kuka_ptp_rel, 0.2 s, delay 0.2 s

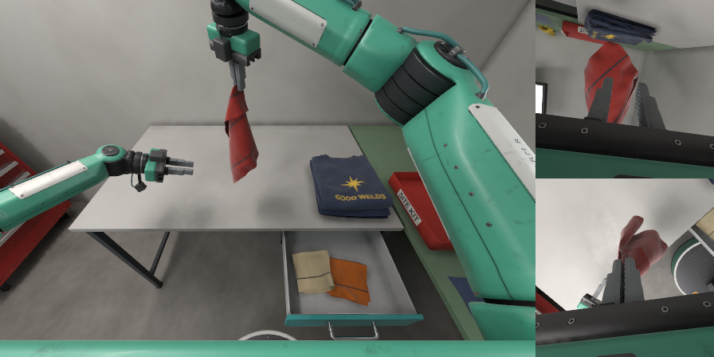R joints 106 1 -75 64 85 -104 -79, 662 76 1283, 24 1 -97, -60 -79 -15, 2. L joints 62 65 -72 93 148 -49 -82, 626 264 1027, 23 -91 -34, 97 24 -1, 29. Torso joints 676. Base. Head 0 45. Camera 138 3 1469, 70 0 -71, 0 -100 0

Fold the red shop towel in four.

R: PTP_REL {A1 0.08, A2 -0.10, A3 0.03, A4 0.01, A5 -0.14, A6 -0.14, A7 -6.73}
R: GRIP(0.0)
L: PTP_REL {A1 -0.40, A2 -0.15, A3 0.06, A4 -0.23, A5 0.06, A6 0.03, A7 -0.42}
